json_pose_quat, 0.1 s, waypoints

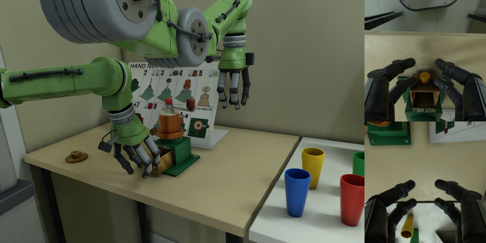R 497 -235 971, 0 1 -100, 99 -13 0, 32, tips 18 -24 147, 18 24 147, -18 24 147, -18 -24 147. L 288 -44 840, 26 -4 -97, 14 99 0, 31, tips 19 23 146, 18 -24 146, -18 -23 147, -18 24 147. Base. Camera -251 -428 1160, 86 41 -30, 42 -91 -6
{"right": {"position": [0.497, -0.235, 0.971], "rotation": [0.002, -0.751, -0.660, -0.001], "gripper": 0.032, "thumb": [0.018, -0.024, 0.147], "index": [0.018, 0.024, 0.147], "middle": [-0.018, 0.024, 0.147], "ring": [-0.018, -0.024, 0.147]}, "left": {"position": [0.288, -0.044, 0.840], "rotation": [0.131, 0.067, 0.989, -0.010], "gripper": 0.031, "thumb": [0.019, 0.023, 0.146], "index": [0.018, -0.024, 0.146], "middle": [-0.018, -0.023, 0.147], "ring": [-0.018, 0.024, 0.147]}, "base": [0.000, 0.000, 0.000]}

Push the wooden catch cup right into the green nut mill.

{"right": {"position": [0.496, -0.235, 0.972], "rotation": [0.002, -0.751, -0.660, 0.000], "thumb": [0.018, -0.023, 0.147], "ring": [-0.018, -0.023, 0.147]}, "left": {"rotation": [0.130, 0.072, 0.989, -0.011], "gripper": 0.032, "thumb": [0.019, 0.024, 0.147], "middle": [-0.018, -0.024, 0.147]}}
